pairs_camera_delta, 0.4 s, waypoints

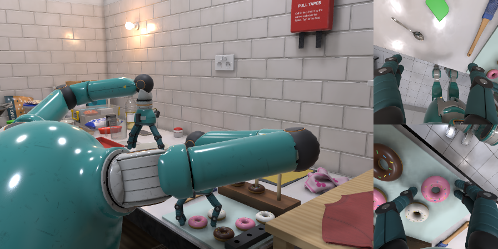R 33 284 960, 1 98 20, -98 -4 21, 74, tips 0 -46 146, 12 45 147, -12 45 147. L -150 86 1200, 2 98 19, 82 9 -56, 126, tips 0 75 145, 12 -74 147, -12 -74 147. Base. Camera 1246, -2 -98 -19

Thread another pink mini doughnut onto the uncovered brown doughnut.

R: position x=+0 y=+0 z=+0 grip=-19 thumb thumb_x=+0 thumb_y=+8 thumb_z=+0 index index_x=+0 index_y=-8 index_z=+0 middle middle_x=+0 middle_y=-8 middle_z=+0
